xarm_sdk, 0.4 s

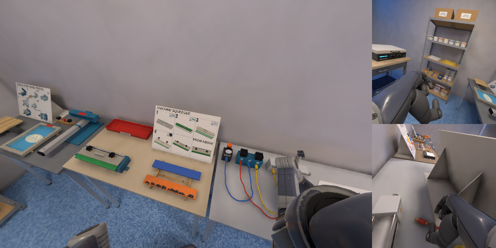R 248 -648 57, 18 -32 -93, -87 -49 0, 14, tips 17 27 106, 17 68 108, 7 44 75, -10 40 66, -22 39 60. L 236 604 341, 77 31 -56, 20 -95 -25, 15, tips 17 -26 106, 17 -68 107, 6 -44 74, -10 -40 66, -21 -39 59. Base. Camera 109 -18 752, 72 -19 -66, -25 -97 0
right.set_servo_cartesian([247.6, -647.9, 56.8, -179.9, -21.7, -60.7])
right.set_gripper_position(125)
right.move_thumb(17.5, 26.7, 106.4)
right.move_index(17.4, 67.7, 107.5)
right.move_middle(6.5, 43.8, 74.5)
right.move_ring(-9.9, 40.3, 66.1)
right.move_little(-21.6, 38.7, 59.7)
left.set_servo_cartesian([236.3, 603.9, 341.4, -156.4, -52.1, -7.0])
left.set_gripper_position(130)
left.move_thumb(16.9, -26.0, 106.1)
left.move_index(17.3, -67.7, 107.3)
left.move_middle(6.4, -43.7, 74.0)
left.move_ring(-9.5, -40.2, 65.8)
left.move_little(-21.0, -39.1, 59.3)
base.move(0.0, 0.0, 0.0)

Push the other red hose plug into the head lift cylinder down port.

right.set_servo_cartesian([243.3, -652.4, 56.5, -179.7, -22.1, -61.5])
right.set_gripper_position(133)
right.move_thumb(17.4, 26.5, 106.4)
right.move_index(17.0, 67.1, 107.4)
right.move_middle(6.6, 43.8, 74.6)
right.move_ring(-9.9, 40.3, 66.2)
right.move_little(-21.0, 39.2, 59.6)
left.set_servo_cartesian([236.5, 604.0, 341.4, -156.3, -52.0, -7.1])
left.move_index(17.2, -67.1, 106.8)
left.move_middle(6.4, -43.9, 73.4)
left.move_ring(-9.5, -40.2, 65.9)
left.move_little(-21.6, -39.0, 59.3)
base.move(0.1, -0.1, 0.0)
